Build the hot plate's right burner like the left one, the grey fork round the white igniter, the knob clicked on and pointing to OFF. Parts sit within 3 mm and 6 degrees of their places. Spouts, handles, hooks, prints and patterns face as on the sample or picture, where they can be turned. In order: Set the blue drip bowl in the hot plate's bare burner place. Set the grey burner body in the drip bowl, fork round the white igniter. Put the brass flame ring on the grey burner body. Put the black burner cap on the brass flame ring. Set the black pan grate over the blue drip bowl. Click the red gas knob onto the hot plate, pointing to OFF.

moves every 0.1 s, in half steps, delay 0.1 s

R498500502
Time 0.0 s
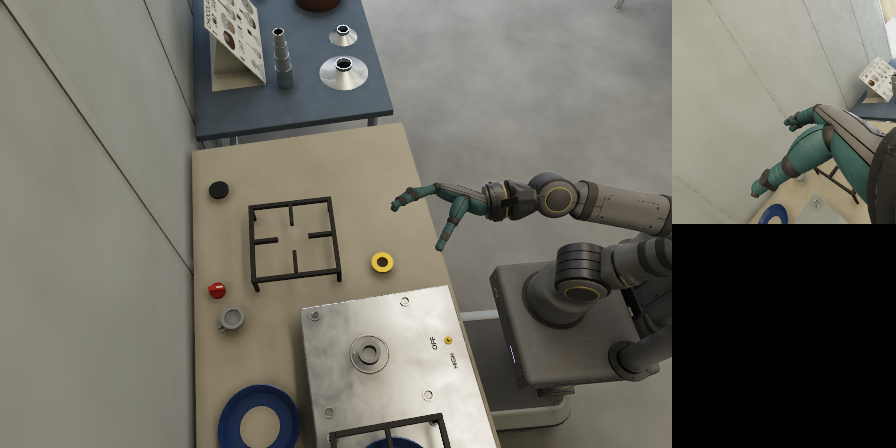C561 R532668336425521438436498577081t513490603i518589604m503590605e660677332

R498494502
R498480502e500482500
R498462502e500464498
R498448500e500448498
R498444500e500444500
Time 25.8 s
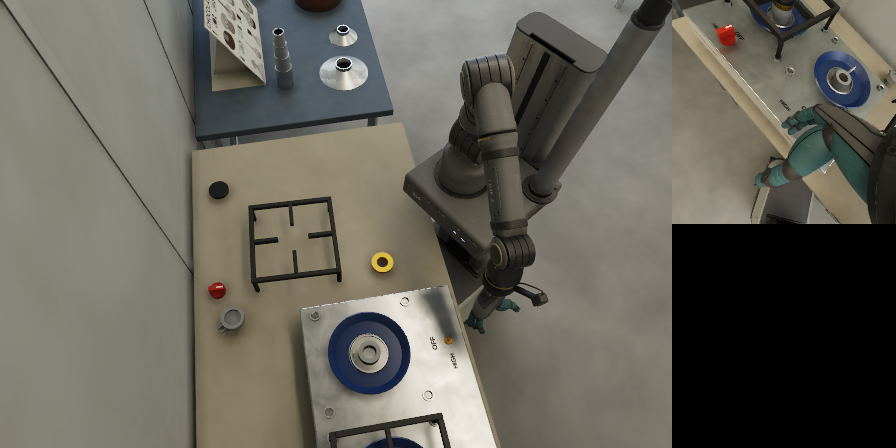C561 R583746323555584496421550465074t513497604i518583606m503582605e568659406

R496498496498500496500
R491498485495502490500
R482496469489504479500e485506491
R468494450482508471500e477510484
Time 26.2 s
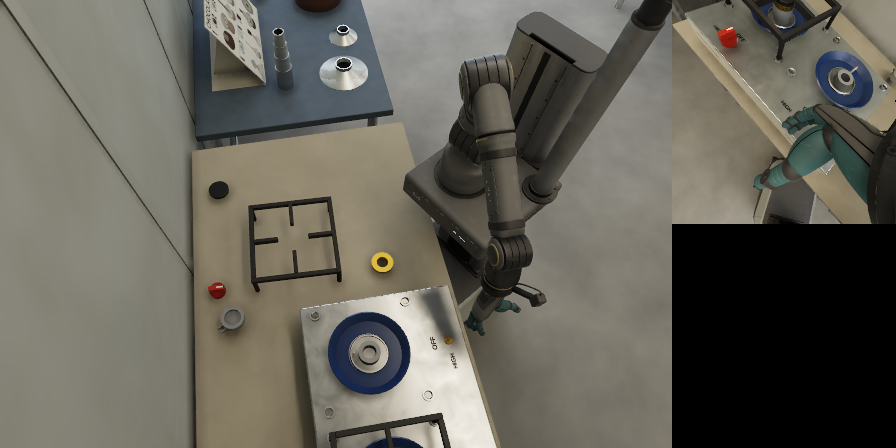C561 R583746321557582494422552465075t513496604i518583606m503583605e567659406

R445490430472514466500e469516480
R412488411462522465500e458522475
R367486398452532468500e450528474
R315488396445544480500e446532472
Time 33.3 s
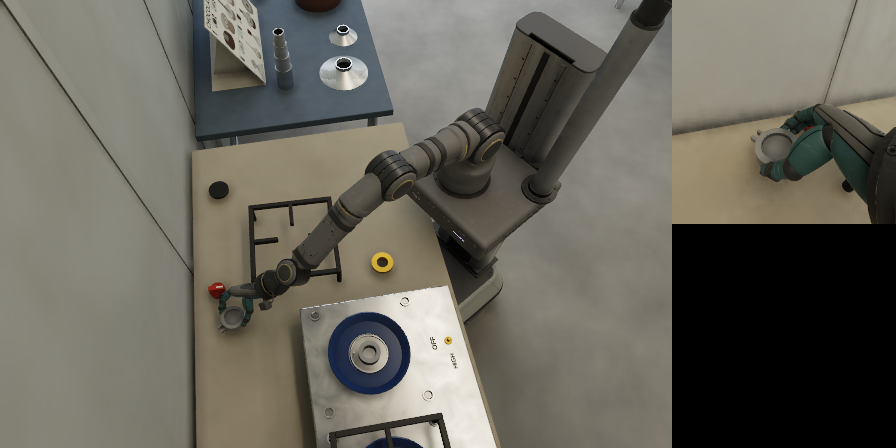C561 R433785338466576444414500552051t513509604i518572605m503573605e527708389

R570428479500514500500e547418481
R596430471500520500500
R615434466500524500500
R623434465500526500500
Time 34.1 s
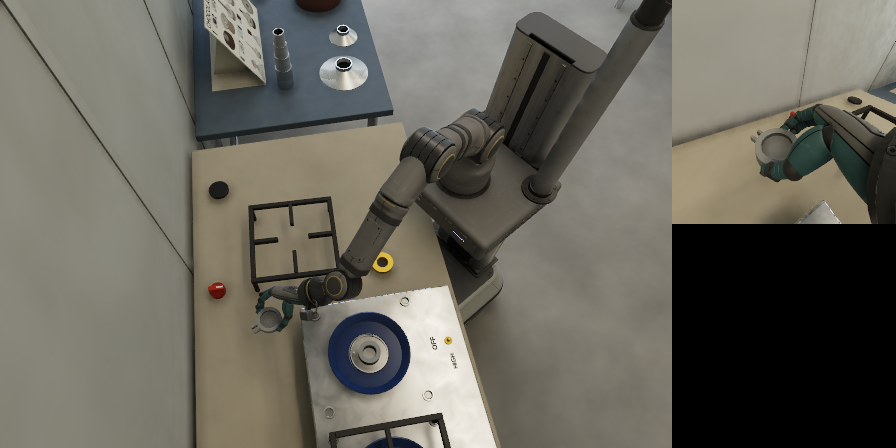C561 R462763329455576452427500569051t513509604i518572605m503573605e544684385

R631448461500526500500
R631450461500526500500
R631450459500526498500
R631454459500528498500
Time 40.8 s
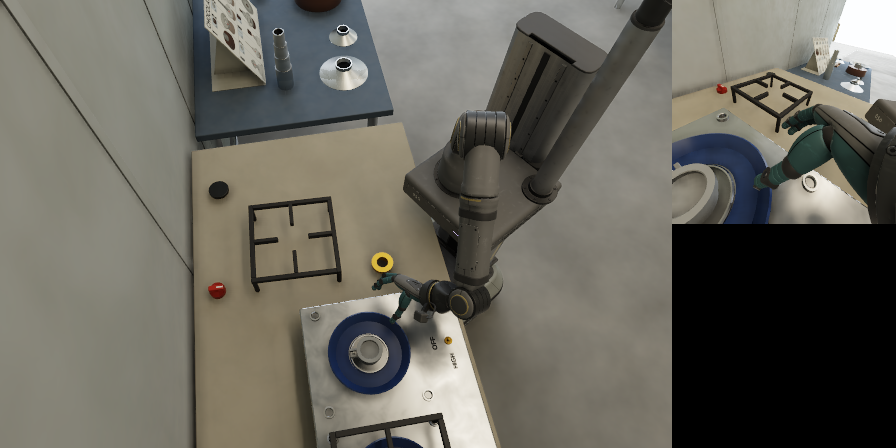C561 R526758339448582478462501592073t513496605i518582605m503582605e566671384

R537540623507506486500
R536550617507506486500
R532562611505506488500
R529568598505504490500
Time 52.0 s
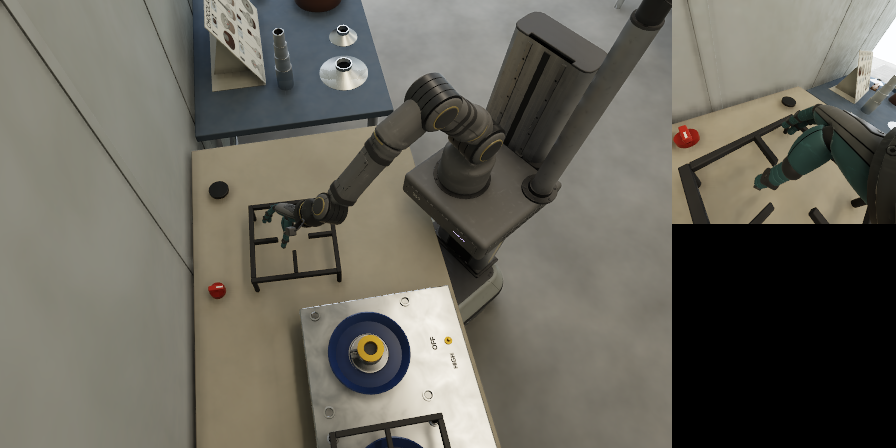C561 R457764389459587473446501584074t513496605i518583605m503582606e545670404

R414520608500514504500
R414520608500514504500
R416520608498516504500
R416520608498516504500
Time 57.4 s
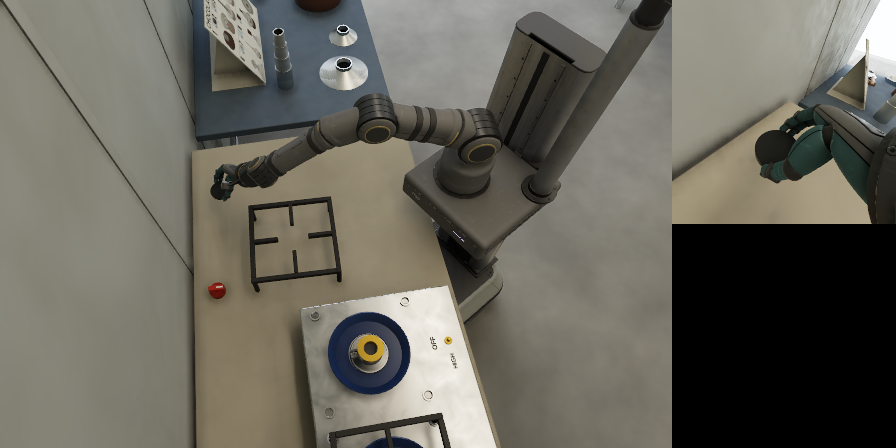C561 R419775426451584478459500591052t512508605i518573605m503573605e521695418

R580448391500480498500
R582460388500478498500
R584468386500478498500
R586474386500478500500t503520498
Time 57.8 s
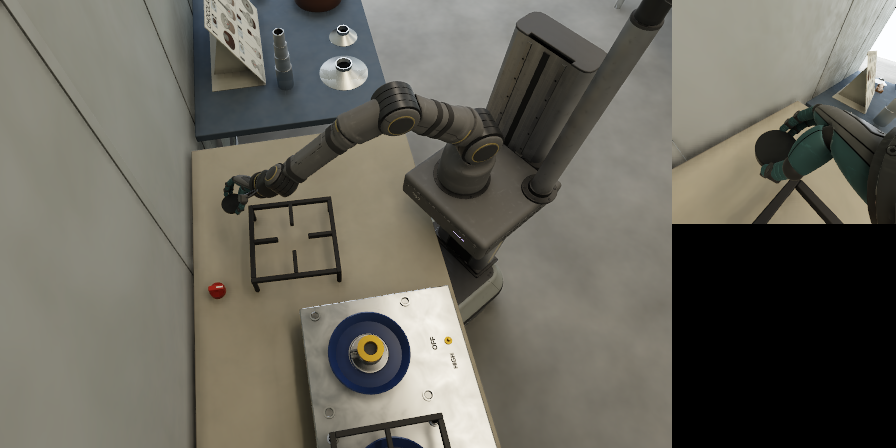C561 R431765408454585473449500586052t512508605i518573605m503573605e530681411

R588478386500478500500
R588478388500478500500
R590478390500478498500
R590478392500478498500
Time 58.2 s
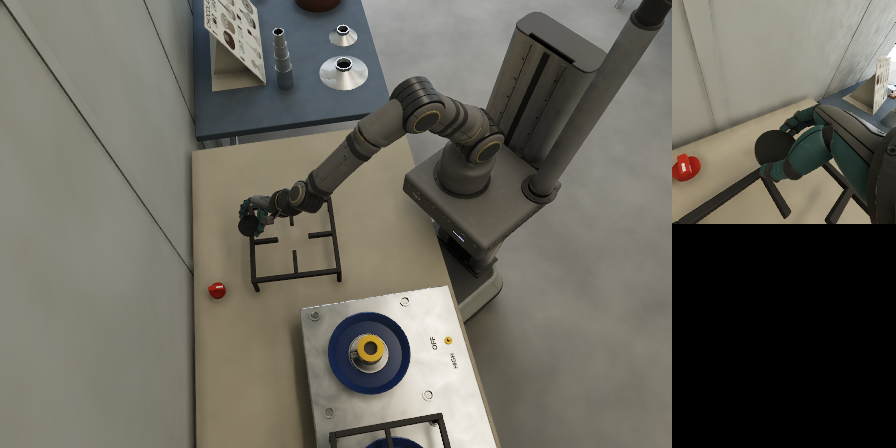C561 R445761389457585468439500579052t513508605i518573605m503573605e539673406

R592478392500478498500
R594478392500478500500
R594478392498478500500
R596478395498478500500
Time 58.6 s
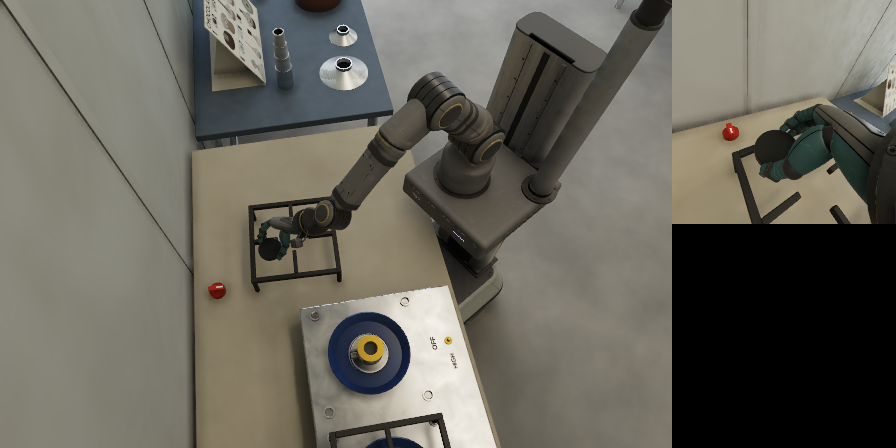C561 R460758370462585463430500571052t513508605i518573605m503573605e547668403

R596478397500478500500
R598478397500478500500
R598478397500478500500
R598478399500478498500
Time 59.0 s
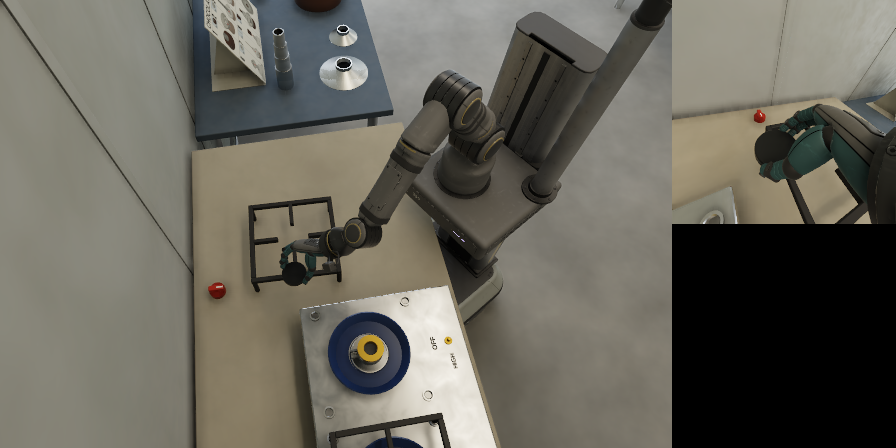C561 R476754352467585458421500562052t513508605i518573605m503573605e554665401

R600478399500478498500
R601478401500478500500
R601478401500480500500
R603480403500480500500t501520497i499485499
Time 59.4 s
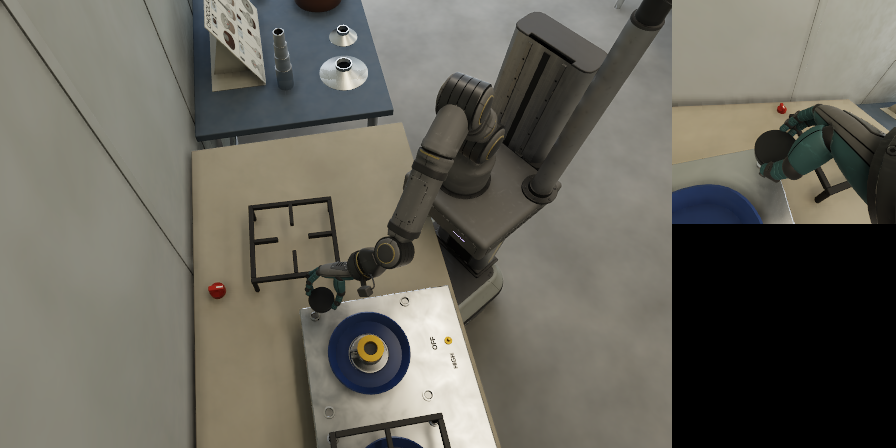C561 R492751335473585455414500551052t513508605i518573605m503573605e559665399

R601484405500480500500e526506472
R595492413498480500500
R584506426498482500500
R560522448
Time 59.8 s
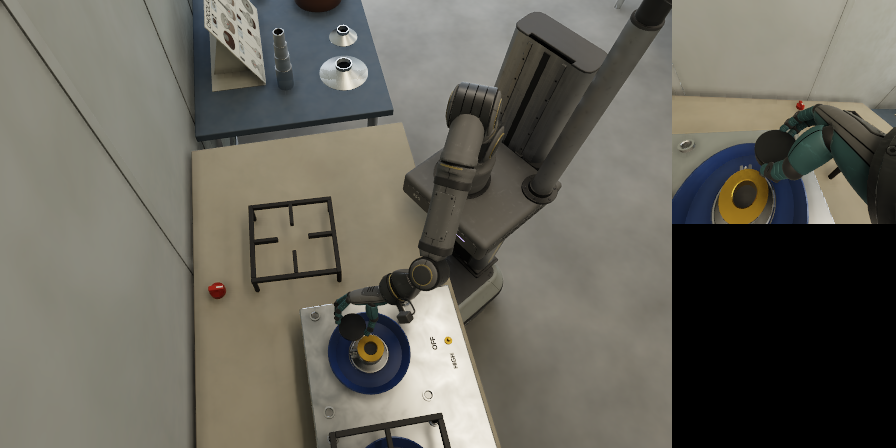C561 R509749319478585452409500541052t513508605i518573605m503573605e562666394

R534530470500492498500
R515528487
hold
hold
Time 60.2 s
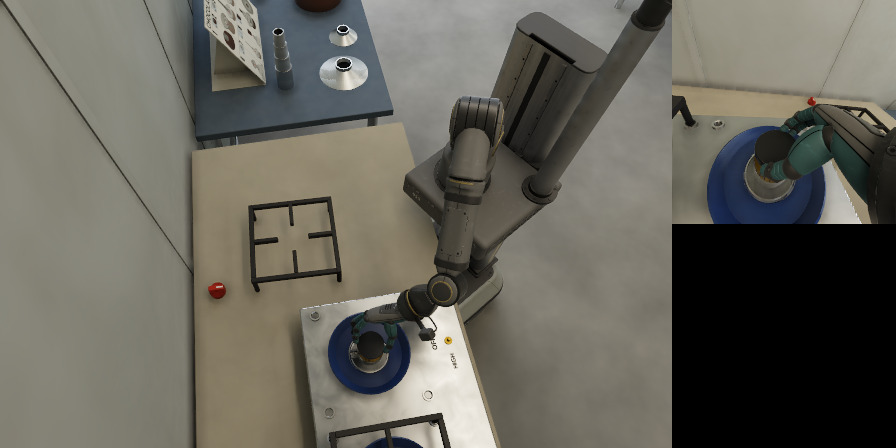C561 R517753312481585451407500536052t513508605i518573605m503573605e563668390

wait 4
R498498504
hold
hold
hold
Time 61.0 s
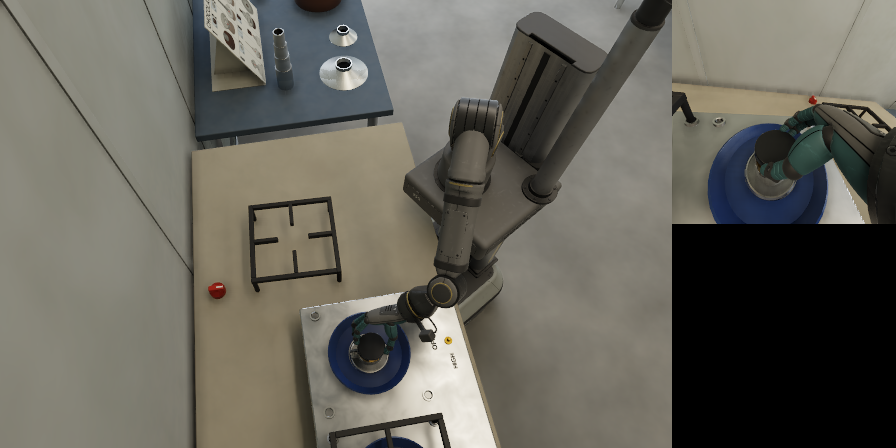C561 R517754312481585450407500536052t513508605i518573605m503573605e563669389

hold
R496504504498500502500
R496508506496500504500
R496512506
R498512504
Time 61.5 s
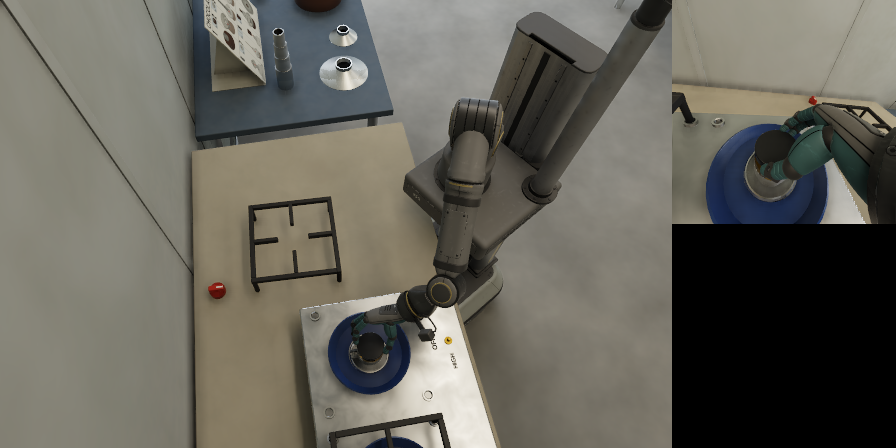C561 R516754312480584450407500536052t513508605i518573605m503573605e563669389

R498512504
R498512502
R498512502t500519497
R498512502
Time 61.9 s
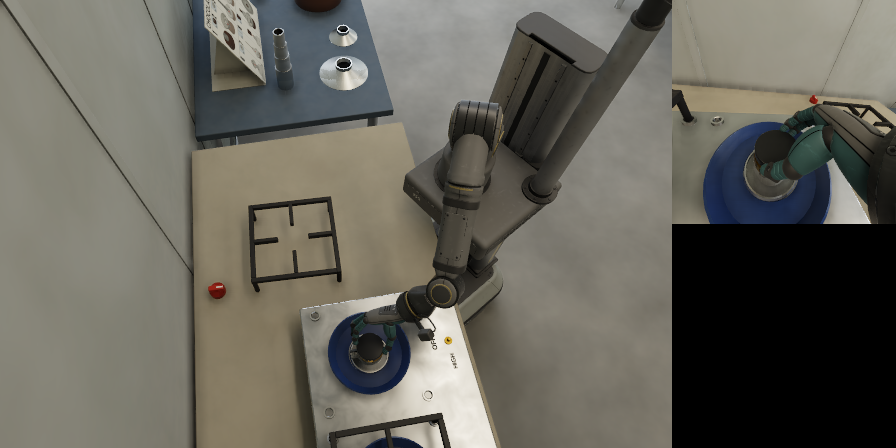C561 R516757312480584449407499536052t513508605i518573605m503573605e563669388

hold
hold
hold
Rt501515499i499489500m500496500
R498500502t500505500i500496500m500499500
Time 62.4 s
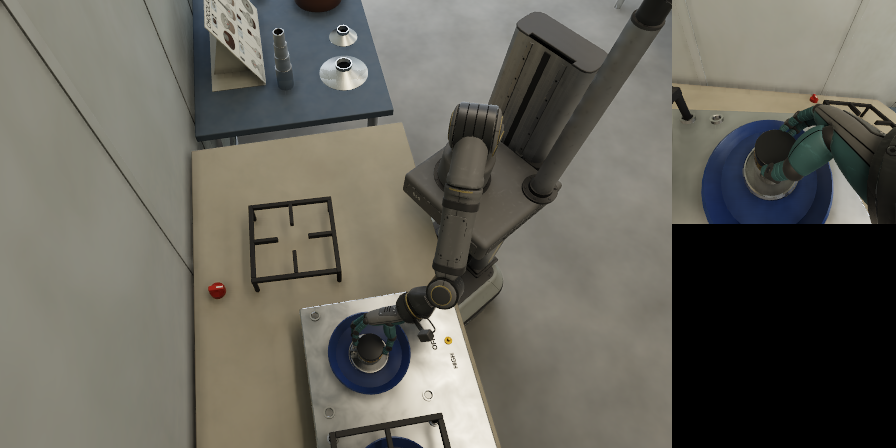C561 R516758312480583449407499536053t512508604i518573605m504573605e562670388

R498498502t500499500i500501500m500501500
Rt500499500i500501500m500501500
Rt500499500i500502500m500502500
hold
R498496500t500497500i500504500m500504500
Rt500492500i500505500m500505500
R498496500t500494500
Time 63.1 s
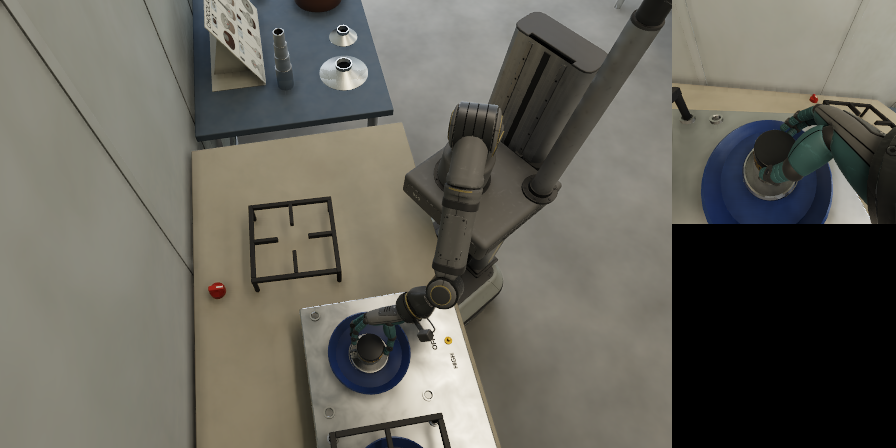C561 R516758312480584449407499536060t512504605i518577606m503577605e562670388

hold
R498498502t501500500
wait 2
R496480504
R493464510498504500500
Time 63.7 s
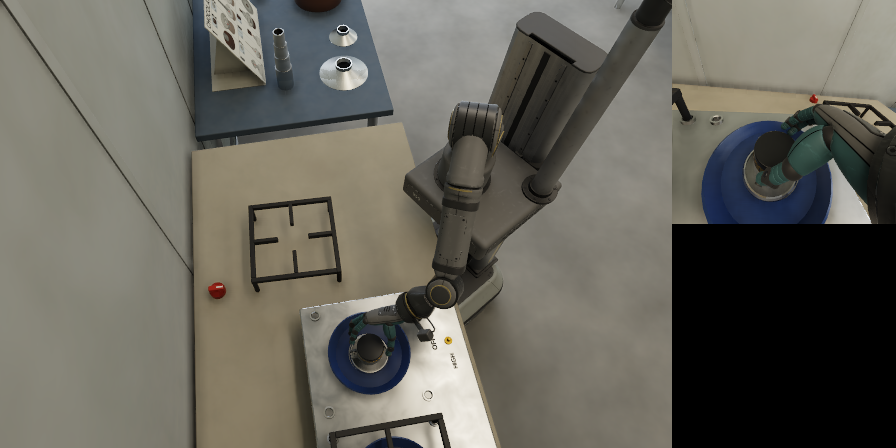C561 R516757312480584449407499536068t513499605i518580605m503580605e563670388

R480456529496516502500
R466462552494528504500t500502500i500498500m500497500
R453478573492538505500t500508500i500492500m500491500
R446494586491544507500t500511500i500489500m500488500
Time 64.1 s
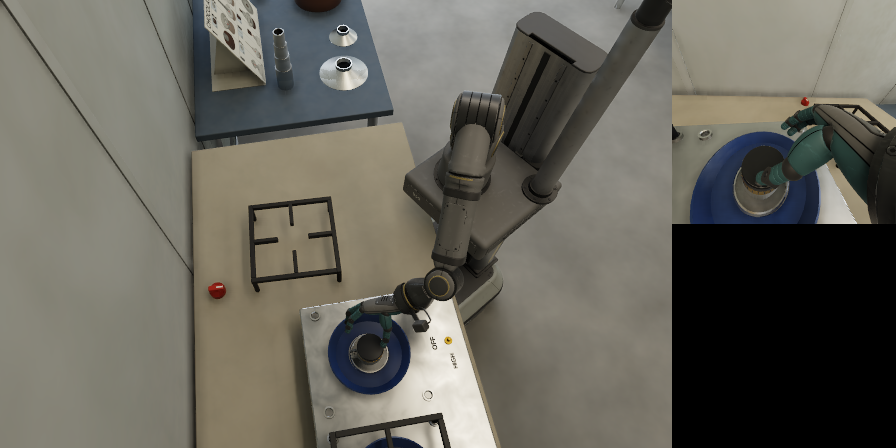C561 R513751317474582449411499545066t513500605i518579605m503578605e564667392

R445510596491546509500t500511500i500489500m500488500
R444520604491548509500t500511500i500489500m500488500
R448528611491548511500t500510500i500490500m500495500
R450534615493550512500t500508500i500495500m500495500
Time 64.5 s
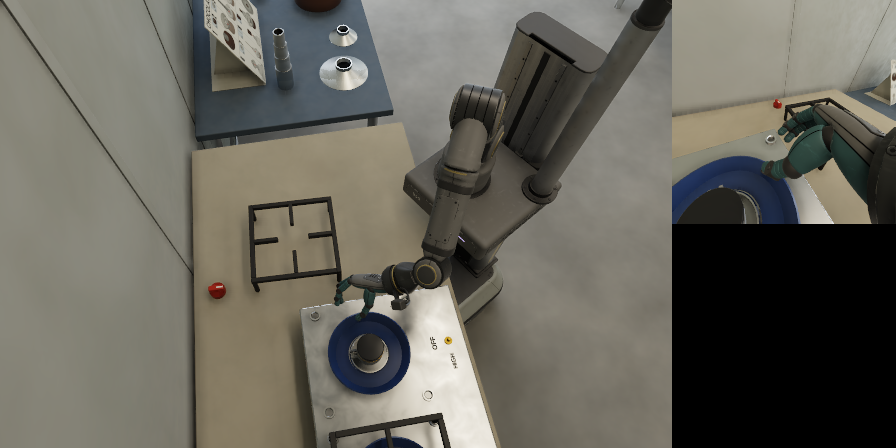C561 R504752333457578454425498566038t513513605i518565606m504563605e563665394

R453536619493550512500t500503500i500496500m500497500
R455538623495550512500t500499500m500499500
R457536627495548512500t500505499i499494499m500498500
R458536631497548512500t500502500i500499500
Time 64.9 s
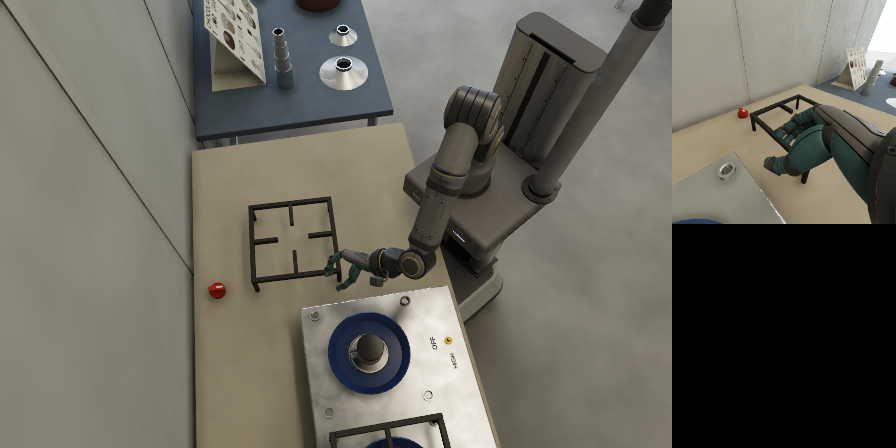C561 R496758353441573465447497585030t513517605i518559606m504561605e561666394

R462536634497546512500t500506499i500497499
R466536632497546512500t500499500i500502500
R471532624499542510500
R476528613499536510500
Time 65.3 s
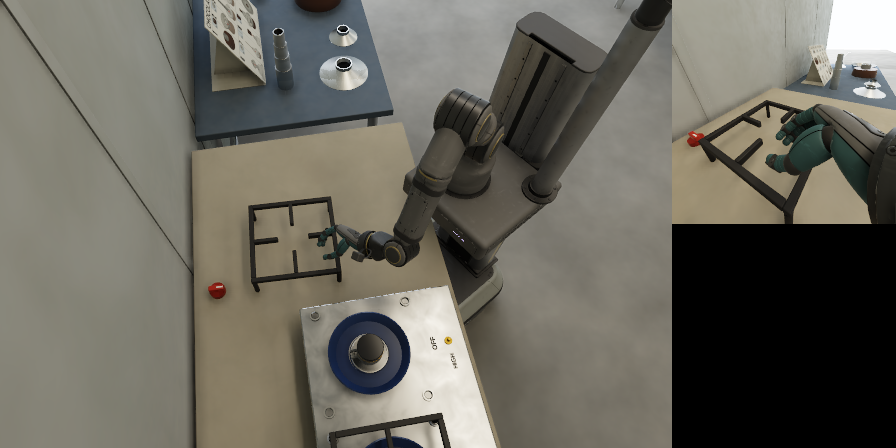C561 R490764376429568481471496596025t513521604i518557605m504559605e557668393

R482522589499528508500
R487516565500520506500
R491508539
hold
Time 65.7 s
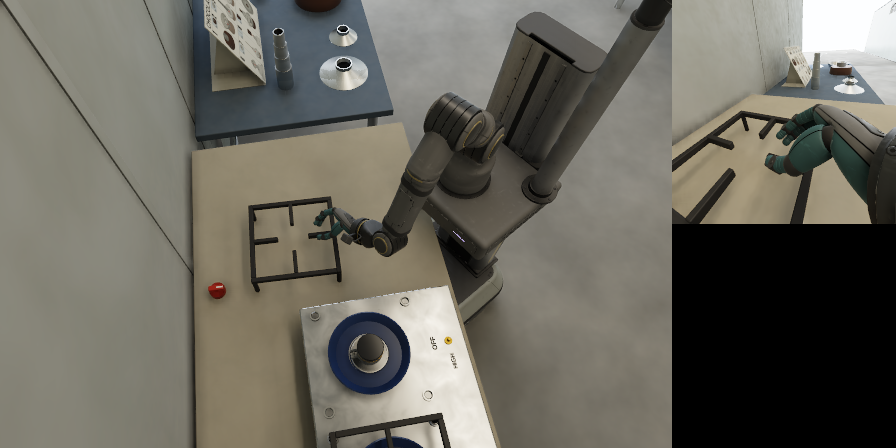C561 R487767390424564493486495599027t513519604i518559605m504559605e553671393

R497502508500504500500
hold
hold
hold
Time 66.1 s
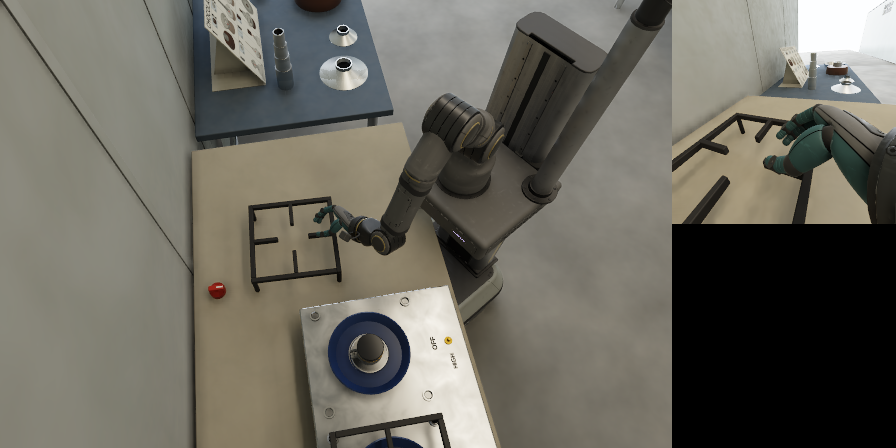C561 R486768392424564494488495599027t513519604i518559605m504559605e553671392

hold
hold
hold
R500500498
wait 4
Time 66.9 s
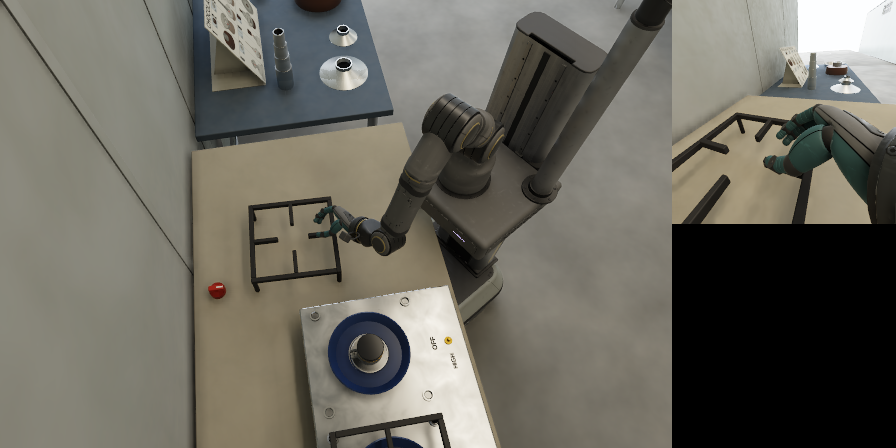C561 R487768392424564494489495599027t513519604i518559605m504559605e553671392

R490514501
R480528499
R478540498
R482546499
R490546501
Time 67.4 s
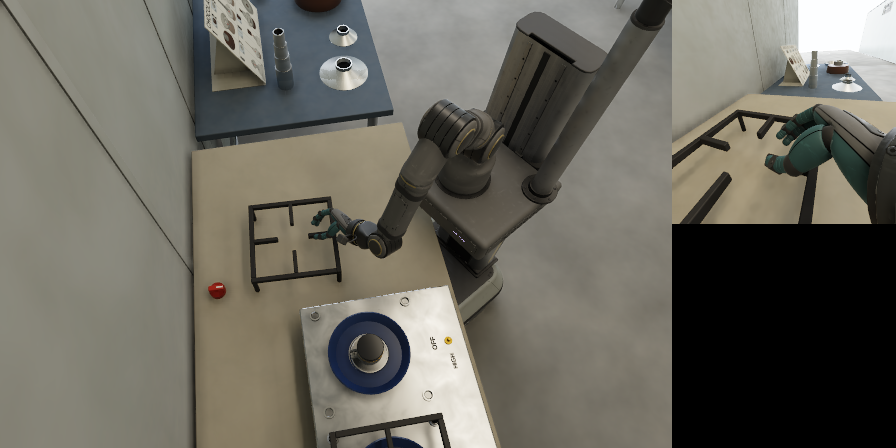C561 R484771391424564494489495599027t513519604i518559605m504559605e550674390

R494546502t500502500i500498500m500498500
R498544500t500505500i500496500m500495500
R500542500i500496500
R500528500t500504500i500496500m500496500
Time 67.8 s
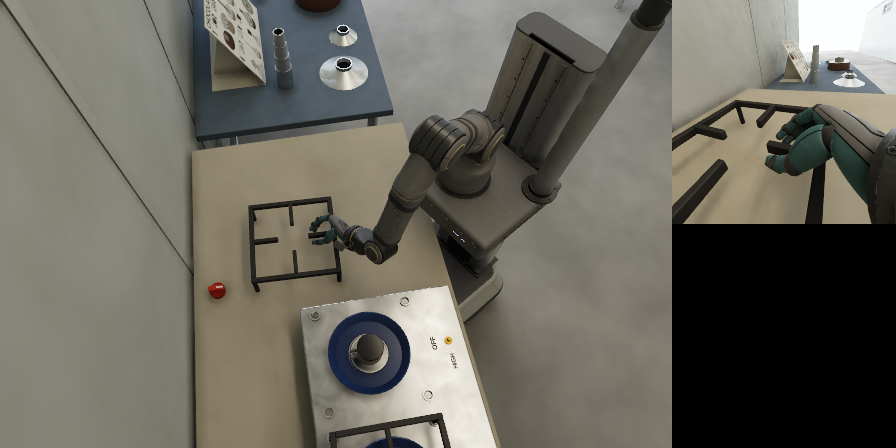C561 R483779392423564495489495599024t513521604i518557605m504557605e547680386

Rt500503500m500499500
Rt501513497i500492498m500496499
Rt500503500i500496500m500497500
Rt499502500i500497500m500496500
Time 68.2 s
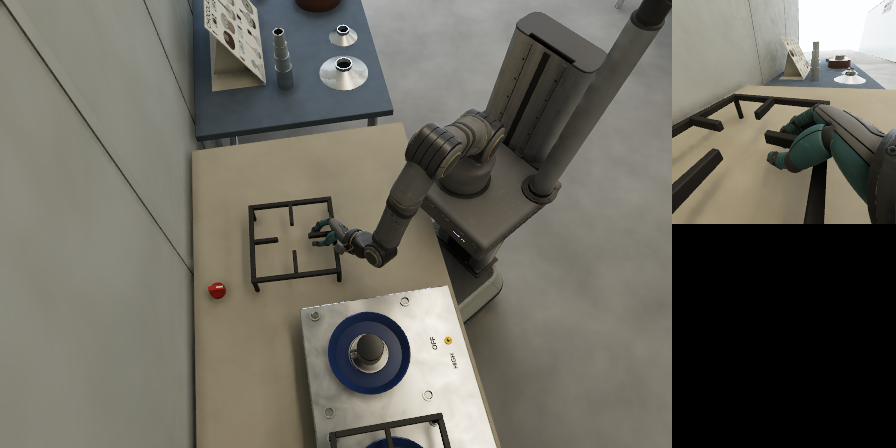C561 R483783391423564494489495599013t513527604i518552605m504553605e545683385

Rt499500501i500503501m500496500
Rm500496501
Rt500503500m500496500
Rt500503500m500495500
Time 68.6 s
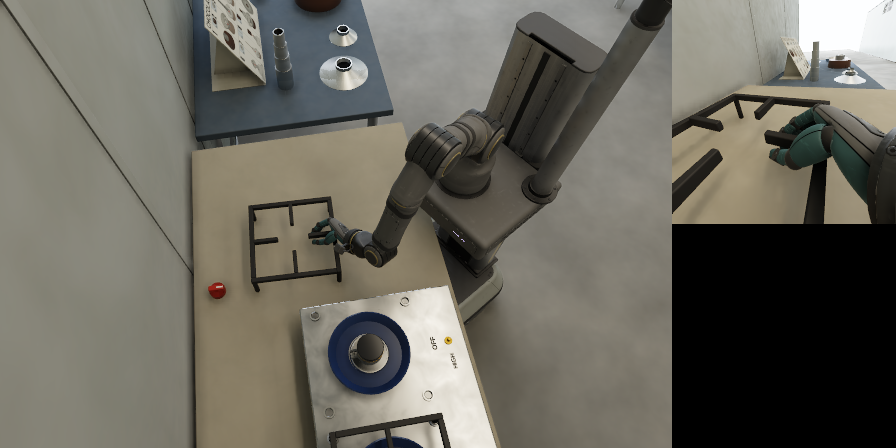C561 R483783392424564494488495599007t513530604i518552605m504549605e545683385

Rt500503500i500501500m500494499
Rt500503500m500496500
Rt500503500
Rt500503500
